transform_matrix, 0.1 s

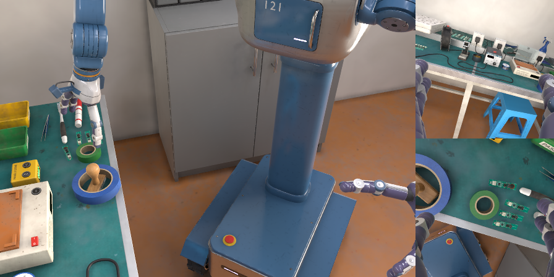R 495 -387 116, 12 -22 -97, -34 -92 16, 123, tips 0 -71 146, 12 69 146, -12 69 147. L 574 306 228, 73 -68 -6, -66 -72 23, 126, tips 0 75 145, 12 -74 147, -12 -74 147. Camera 1066 280 759, -67 -37 -64, -48 88 0
right matrix: 0.931 -0.343 0.125 0.495 -0.312 -0.925 -0.218 -0.387 0.190 0.164 -0.968 0.116; gripper: 0.123; thumb: 0.000 -0.071 0.146; index: 0.012 0.069 0.146; middle: -0.012 0.069 0.147
left matrix: 0.198 -0.656 0.728 0.574 0.133 -0.718 -0.683 0.306 0.971 0.232 -0.055 0.228; gripper: 0.126; thumb: 0.000 0.075 0.145; index: 0.012 -0.074 0.147; middle: -0.012 -0.074 0.147

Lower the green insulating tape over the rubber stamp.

right matrix: 0.922 -0.372 0.110 0.488 -0.360 -0.926 -0.111 -0.393 0.144 0.063 -0.988 0.112; thumb: 0.000 -0.070 0.146; index: 0.012 0.068 0.147
left matrix: 0.199 -0.654 0.730 0.575 0.133 -0.720 -0.681 0.307 0.971 0.232 -0.057 0.228
